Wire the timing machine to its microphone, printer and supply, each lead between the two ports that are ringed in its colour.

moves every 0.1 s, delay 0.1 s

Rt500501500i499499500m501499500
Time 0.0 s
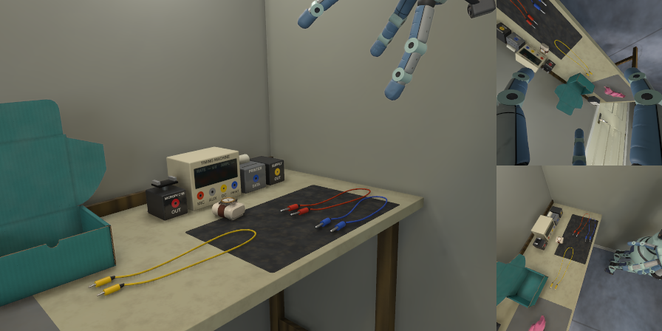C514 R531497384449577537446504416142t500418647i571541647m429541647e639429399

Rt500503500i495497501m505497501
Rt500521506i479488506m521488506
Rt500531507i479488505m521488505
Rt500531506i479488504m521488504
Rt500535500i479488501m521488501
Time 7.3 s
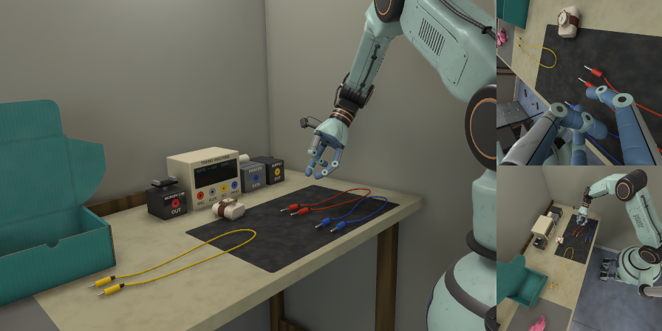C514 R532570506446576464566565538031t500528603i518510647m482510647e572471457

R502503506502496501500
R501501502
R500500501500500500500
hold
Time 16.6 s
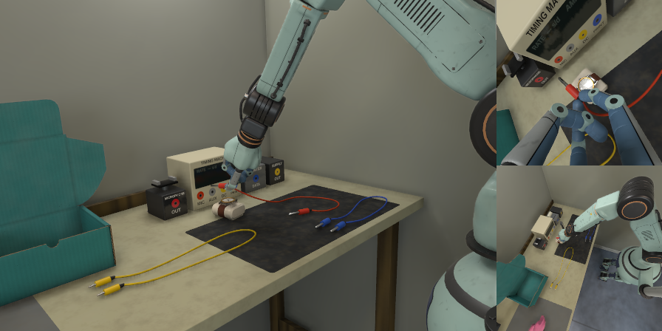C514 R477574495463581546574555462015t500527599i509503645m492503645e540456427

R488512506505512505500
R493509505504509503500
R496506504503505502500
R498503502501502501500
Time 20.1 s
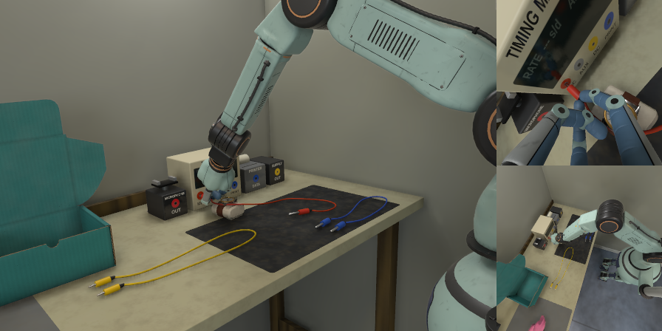C514 R463585508470574560560564451016t500528602i509505645m492506645e526473433

R491497509
R490498510i493495496
R489498511t500500501i493494496m506492496
R490498510t500500502i493492496
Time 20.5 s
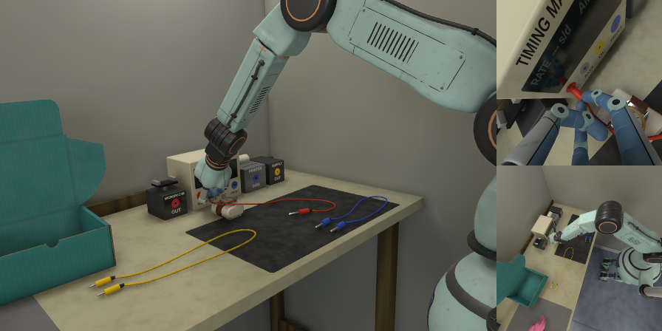C514 R460584510470574560560564451019t500528600i509508646m492509646e526475433

R492498508
Ri493492496m506490496
R493499507
hold
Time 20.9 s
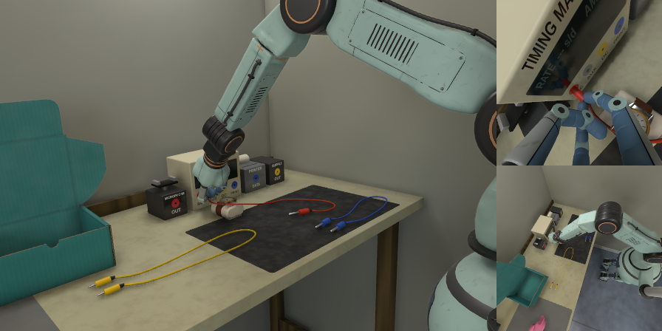C514 R460583511470574560560563451022t500528602i509511646m492512646e525476434

hold
R497502504
R500504501
R502505499
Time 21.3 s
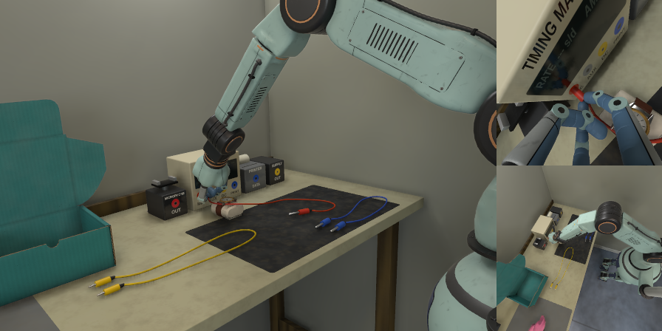C514 R460584511470574560560564451021t500528602i509510646m492511646e525475434

R503505498i493494496m506492496
Ri493497497m506495497
Ri493500497m506499497
Ri493501498m506500498
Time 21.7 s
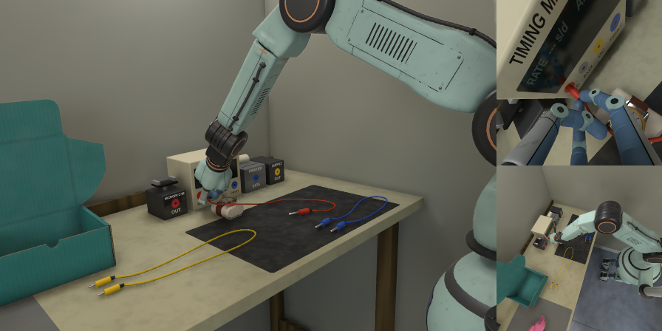C514 R461585510470574560559564451016t500528602i509504645m492505645e525475434

hold
Rt500500499i508505500m492504500
R500501500t500500498i509505499m491505499
hold
Ri509505500m490505500
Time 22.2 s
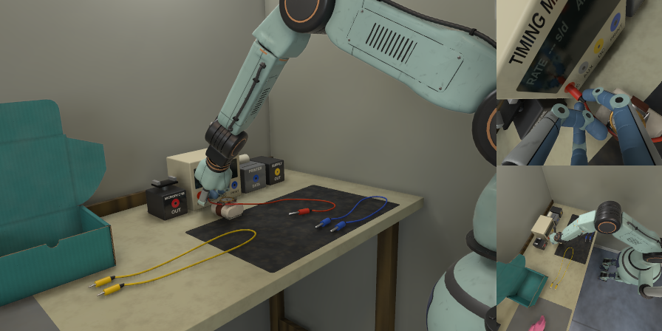C514 R461585510470574560559564451025t500528601i515508644m486508644e525475434

Ri504502501m496502501
Rt500500501i501501502m499501502
Rt500500502
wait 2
Ri499500500
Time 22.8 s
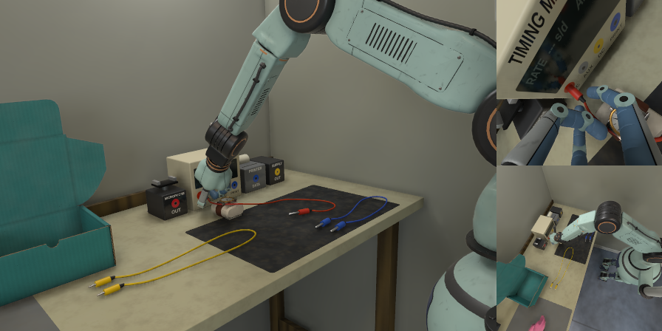C514 R461585510470574560559564451031t500528602i519511646m482511646e525475434

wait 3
R500497499
R501493498
R503487496
R506483495500498500500
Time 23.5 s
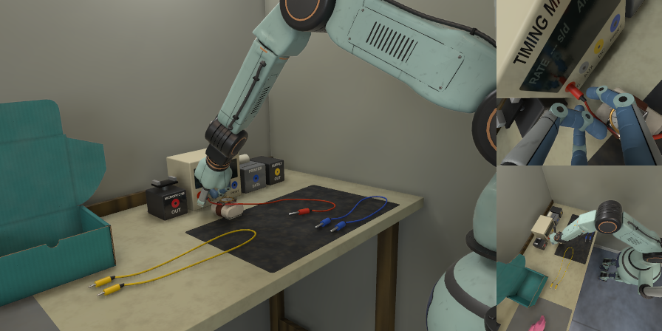C514 R461584509470574560559564451031t500528602i518511646m482511646e526474433

R513481495498495499500
R519480497497492498500
R527483500497489497500
R534486502496486497500
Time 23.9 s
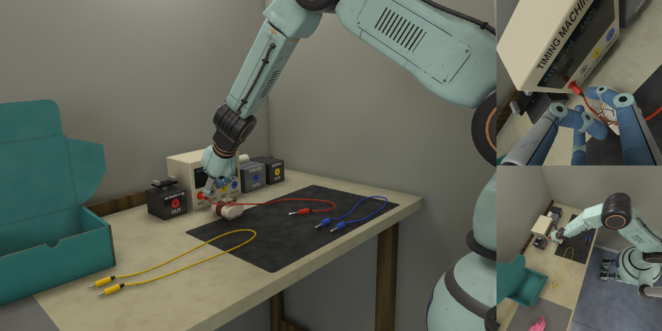C514 R466576507467575557563562454031t500528602i518511646m482511646e532466431

R538490503495484497500
R541492503495483497500
R542495503495483498500
R543498503495483499500
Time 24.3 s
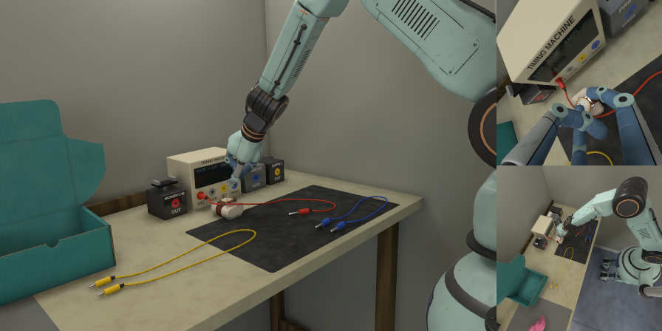C514 R481571508459580543575557466031t500528602i518511646m482511646e544457433

R544500502495483500500
R544500503495483500500
R545501503495483501500
R545502503495483502500
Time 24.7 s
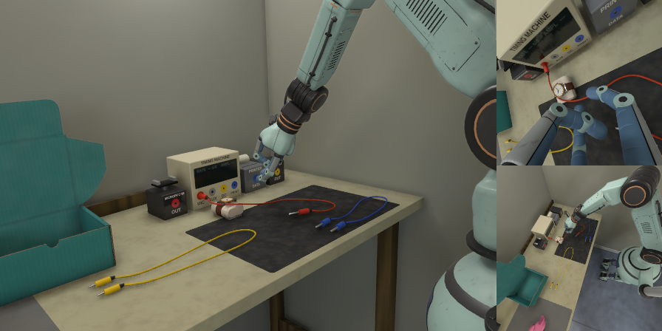C514 R500570508450583526582555483031t500528602i518511646m482511646e556454437

R545503503496483503500
R545504504496483504500
R543505504496483505500
R540506503496484505500
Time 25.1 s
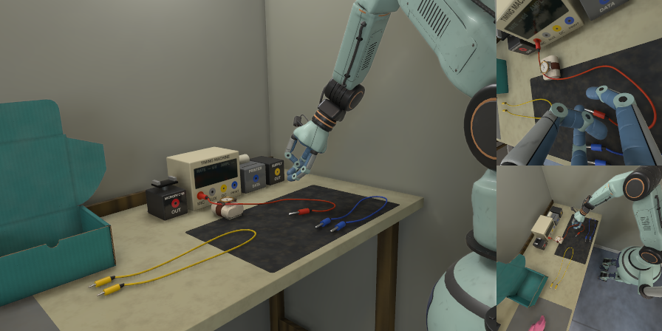C514 R519571508442581507581558500031t500528602i518511646m482511646e567457444

R534510502496484506500
R526513500496484506500
R516515498497486506500
R508514497497488505500
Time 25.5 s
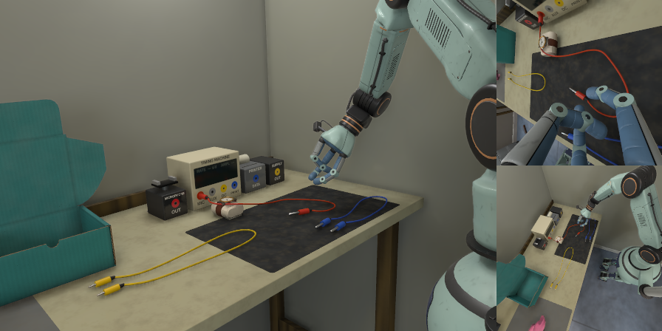C514 R534574508435575488573566516031t500528602i518511646m482511646e576465454

R503512497498491504500
R500508498499495502500
R499504498
R499501499500499500500
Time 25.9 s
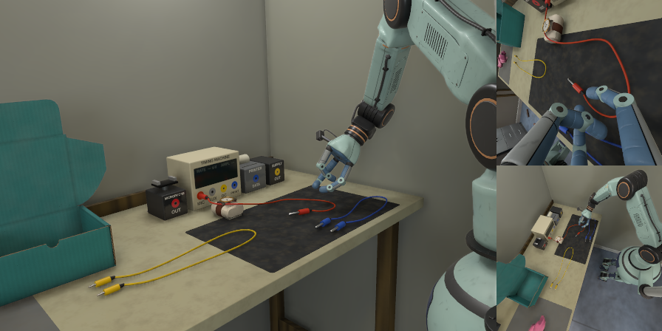C514 R536579506433571477567571524031t500528602i518511646m482511646e577473459

hold
hold
hold
R496505496
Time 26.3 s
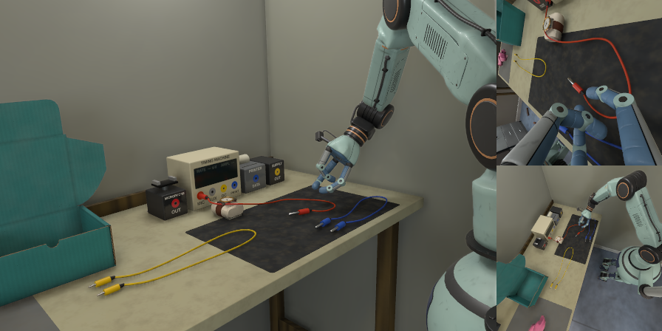C514 R536579506433571476566571524031t500528602i518511646m482511646e577473459

R492510492500499500500
R488515488
R487518486500499500500
R489517486499499500500
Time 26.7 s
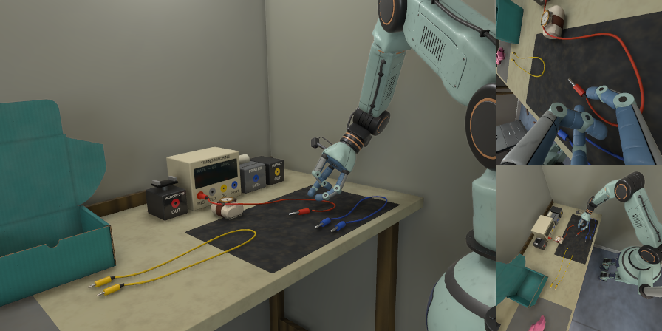C514 R532584502434571476566571525031t500528602i518511646m482511646e575474460

R492515488
R496512493
R499510496
R500509499
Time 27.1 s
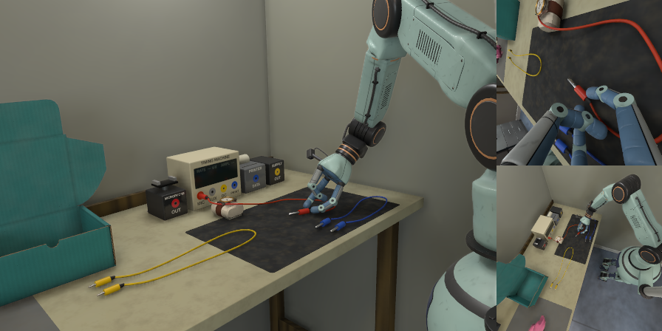C514 R529590498434570474566571525031t500528602i518511646m482511646e573477461

R500507500
Rm500500501
Ri500503502m500503502
Ri501505503m500505503
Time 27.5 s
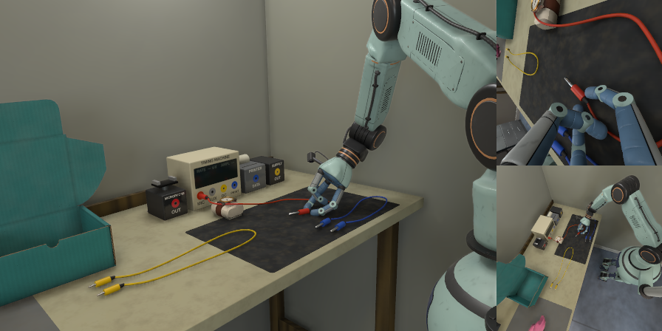C514 R529592498434570474566571525029t500528602i518508646m482508646e573478462

Ri501507503m499507503
Ri489499501m511499501
Ri481492490m519492490
Rm518493490
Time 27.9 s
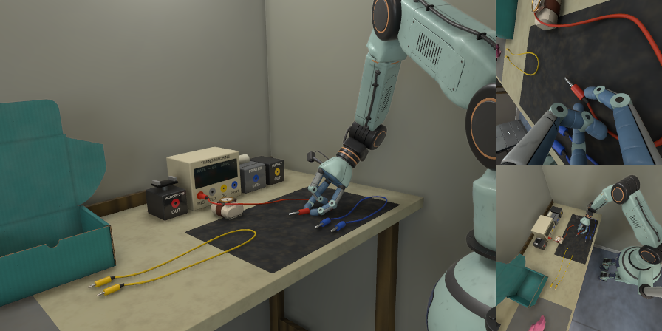C514 R529592498434570475566571525024t500528602i514507647m486507647e573478462

Ri490496492m510496492
Ri491500496m509500496
hold
Rm508500497
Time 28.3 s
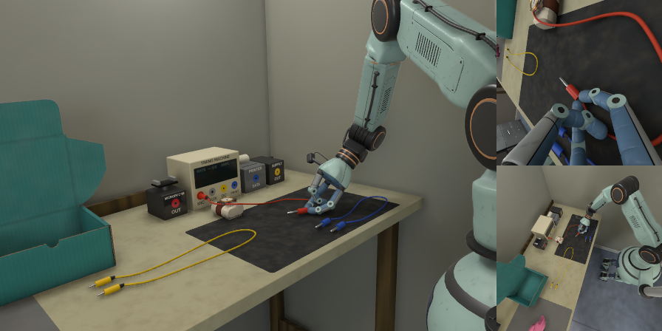C514 R529593498434570474566571525015t500528603i509503643m491503643e573479462

hold
hold
hold
R500495500t500499498
R500488500
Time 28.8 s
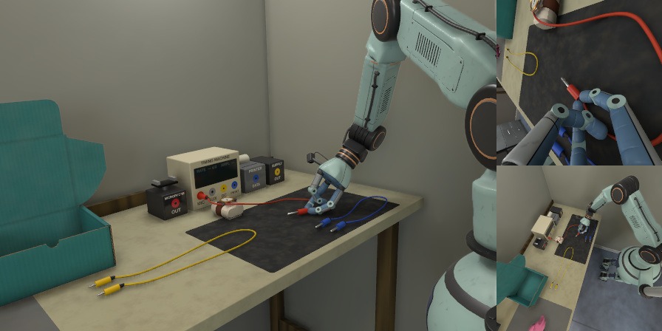C514 R529592498434570474566571525016t500528602i509504644m491504644e573478462

R500480500t500500498
R500475500
R500477500500499500500t500501501
R500484500
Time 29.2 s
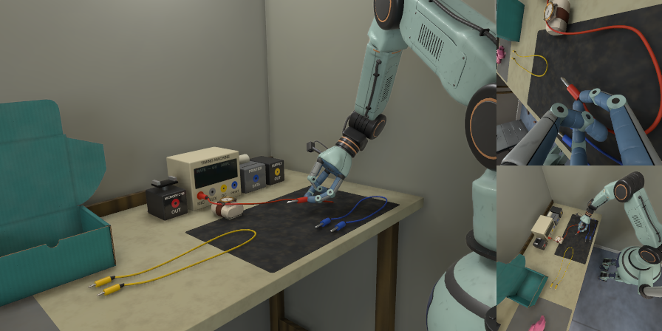C514 R529584498434571475566571525016t500528600i509504644m491504644e573473459

R500492500
hold
hold
hold
R497498499501502499500
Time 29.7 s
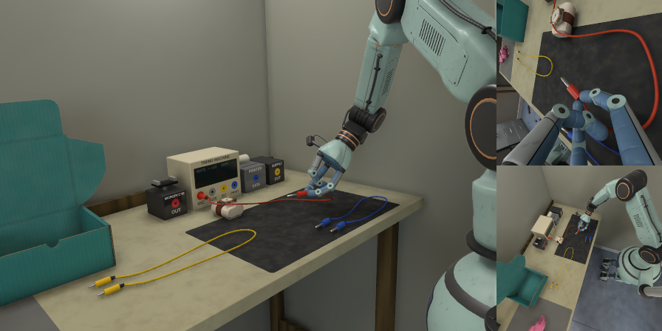C514 R529581498434570474566571525016t500528601i509504644m491504644e573470457

R493495498501503497500
R487489496502506494500
R481485495504509493500
R476481493506511492500
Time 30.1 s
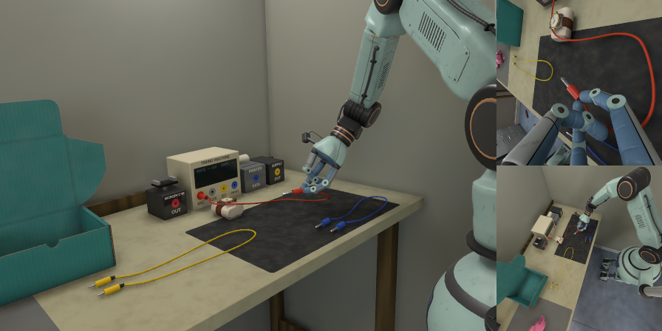C514 R525578497437575480572566522016t500528601i509504644m491504644e571466454

R473480491507512491500
R469480490507514491500
R465483489507515492500
R462489489507515493500
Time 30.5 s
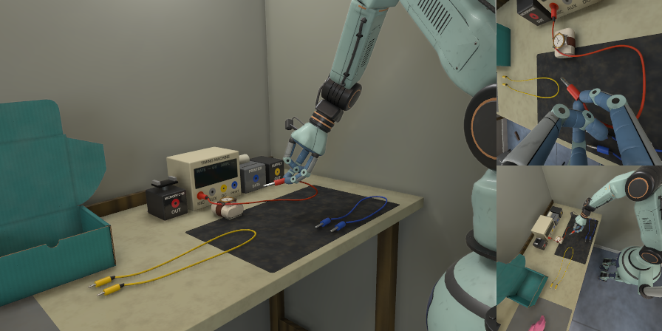C514 R513570494445584499583554513016t500528601i509504644m491504644e564454440

R459494488508515495500
R457497487508515496500
R457499487508516498500
R456500487509516500500
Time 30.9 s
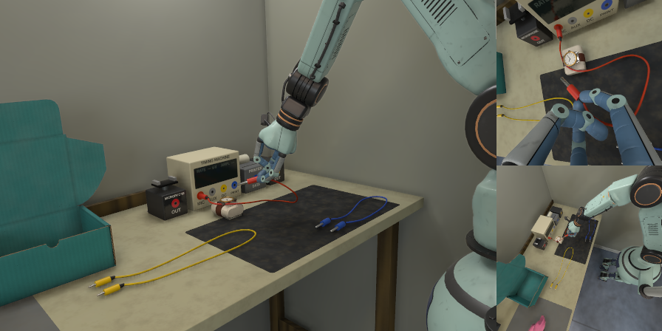C514 R495567490454587520588547499016t500528601i509504644m491504644e555448429

R457502487509516501500
R458505487509516501500
R459509488509516502500
R461513490508515504500
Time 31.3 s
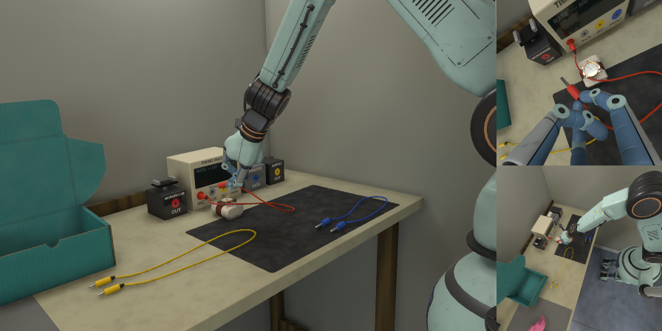C514 R477569485461583541586548484016t500528601i509504644m491504644e544450422

R463517491509515505500
R468519494509515505500
R472520498509515505500
R479518503508513505500
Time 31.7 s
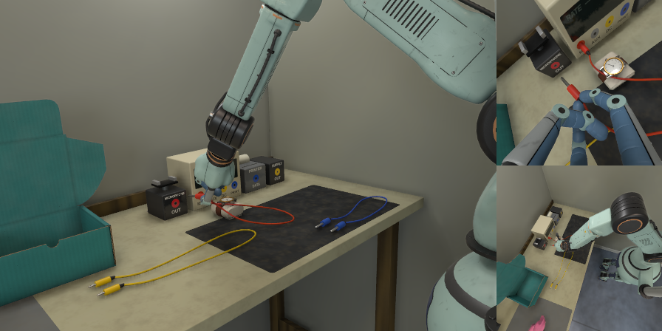C514 R462577483468574559578556472016t500528601i509504644m491504644e529459420

R485516505507511505500
R491511505505508504500
R495507504504505502500
R498503502502502501500
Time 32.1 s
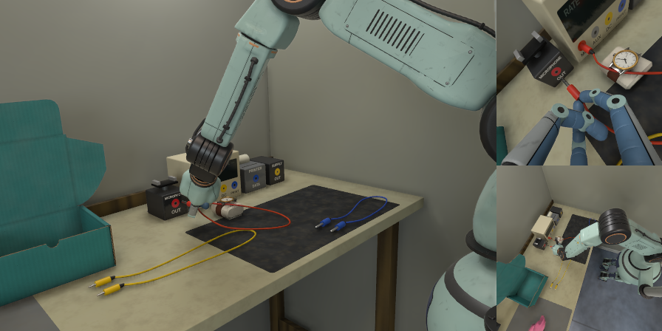C514 R457583486474566570570563466016t500528601i509504644m491504644e519469419

hold
hold
hold
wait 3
R498500501
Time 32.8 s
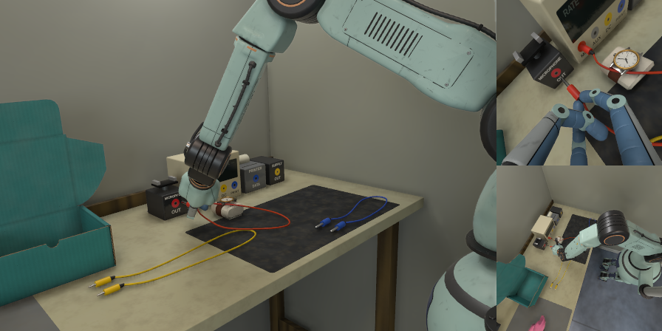C514 R456583486474566571569564466016t500528601i509504644m491504644e518471419

R496501503
R494502505
R492502506501500501500
R492502506
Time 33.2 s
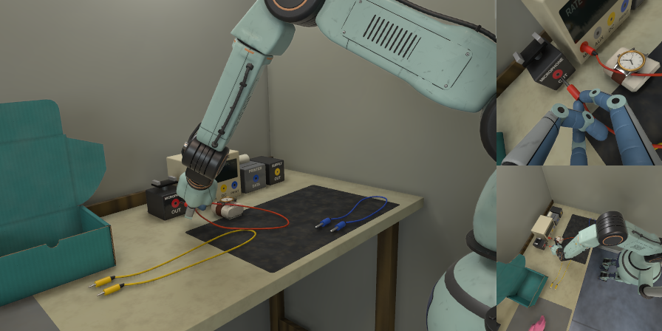C514 R454584487474565571569564466016t500528601i509504644m491504644e518472420

R493503505
R495503504
R496503503
R497503503
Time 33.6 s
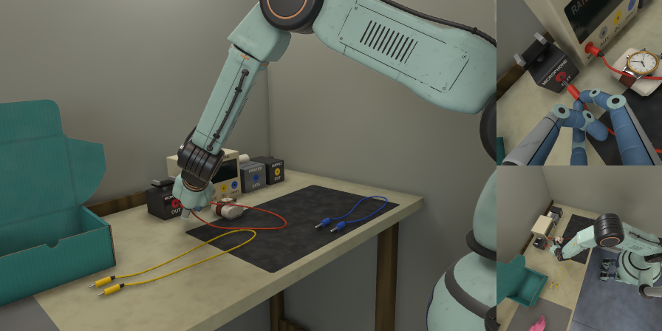C514 R452585490474565572569565467016t500528601i509504644m491504644e516475421

R497503503
R496501503
R496499504
R497499503
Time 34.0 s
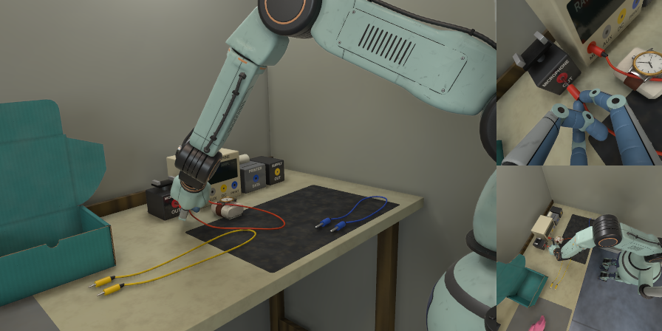C514 R450586491474565572569565467016t500528601i509504644m491504644e515477422

R498500502
hold
hold
hold
R499500502t500500499
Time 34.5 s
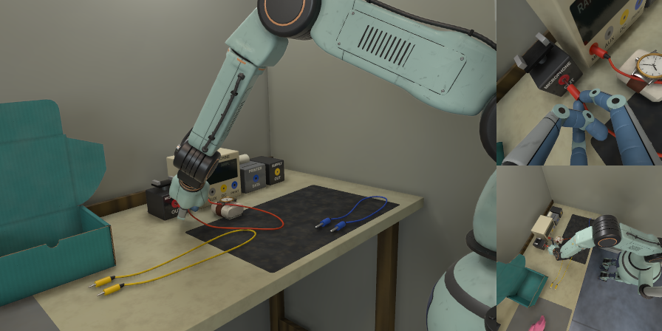C514 R450586492474565572569565467016t500528601i509504644m491504644e515477422

R497500503
R495499505t500499500
R493499506t500500501
R491498508t500500502
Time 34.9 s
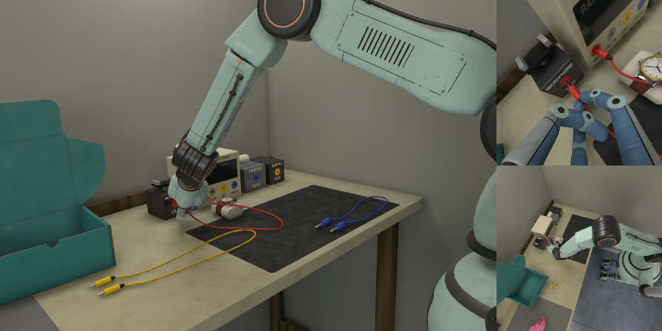C514 R448585493474565571569564467017t500528601i509506644m491506644e515478422

R491498509i492497496m509496496
R491497509
R489497510
R488498511t500500499
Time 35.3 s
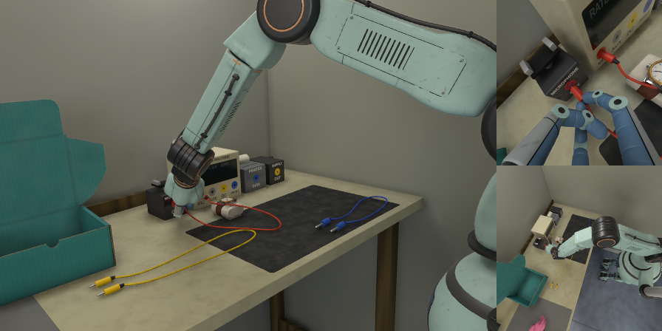C514 R446584495474565571569564466020t500528603i509510645m492510645e515479423

R488498511t500500498
R490498509
R490498509
Rt500500501
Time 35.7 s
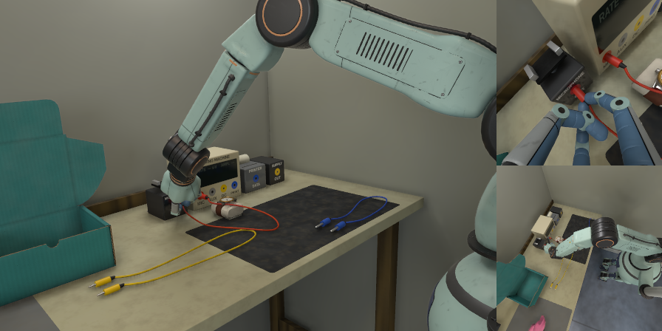C514 R444584497474565571569564466024t500528601i510513645m492513645e514481423

R492499508
hold
hold
R496502505
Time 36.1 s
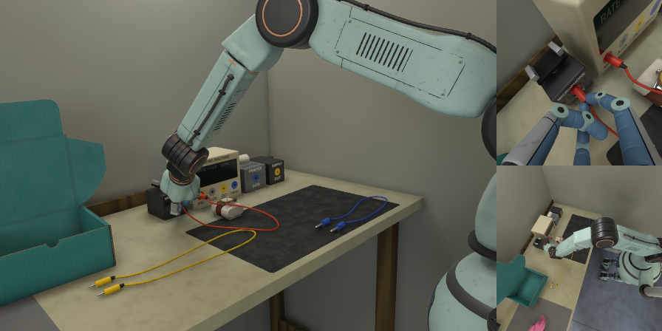C514 R444584497475566571569564466026t500528602i510515645m492514645e514481423

R500503503
R503505500
R504504499
R502503499t500500501i491495496m508494496
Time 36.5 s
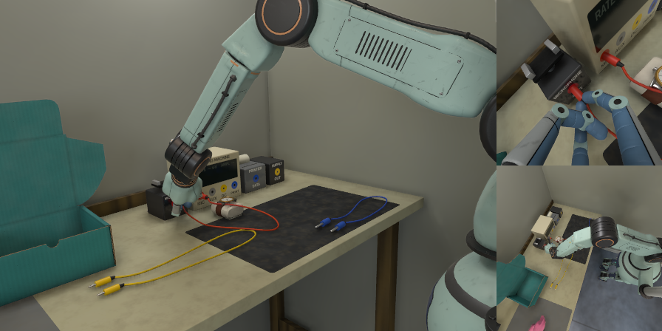C514 R445585496474565571569564466018t500528602i509508645m492507645e514480423

Rt500500501i492499496m508498496
R500500500500500500500
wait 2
Ri507504500m493504500
Ri508505499m491505499
